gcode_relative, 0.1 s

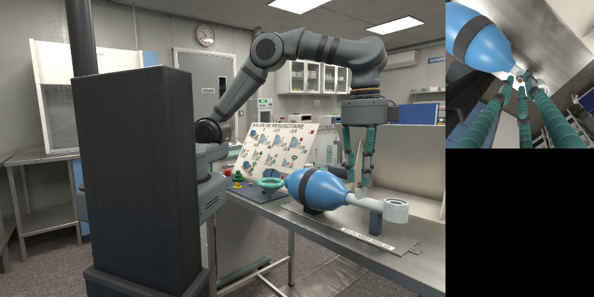R 228 -430 1022, 0 0 -100, 74 -67 0, 28. Base. Camera -453 -357 1199, 90 41 -15, 41 -91 -4

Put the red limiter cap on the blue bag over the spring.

G91 G1 X7.3 Y9.4 Z12.6 A-2.0 B-0.1 C1.0 S27.7
